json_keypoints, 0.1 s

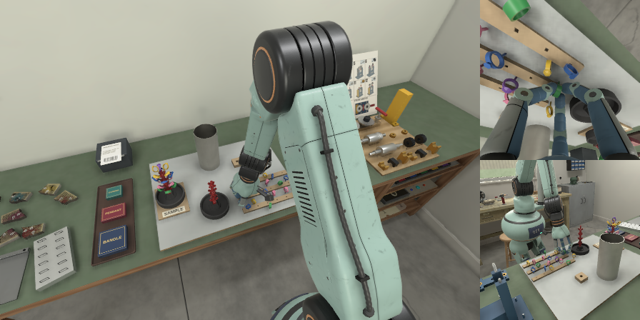R 417 -112 37, 18 5 -98, 19 98 8, 8, tips 0 -13 147, 9 6 147, -11 6 147. Base. Camera 37 164 736, 56 -40 -73, -58 -82 0
{"arm": {"points": [394.4, -117.0, 154.6, 413.9, -125.5, 35.6, 419.2, -97.7, 37.9], "thumb": [0.0, -12.9, 147.1], "index": [9.5, 5.7, 147.1], "middle": [-10.9, 6.4, 146.9]}, "base": [0.0, 0.0, 0.000]}

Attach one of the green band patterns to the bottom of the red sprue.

{"arm": {"points": [394.5, -117.1, 156.1, 414.5, -122.2, 37.4, 418.6, -101.0, 39.1], "thumb": [0.0, -7.9, 144.6], "index": [5.5, 3.1, 144.2], "middle": [-6.5, 3.5, 143.9]}, "base": [0.0, 0.1, 0.000]}
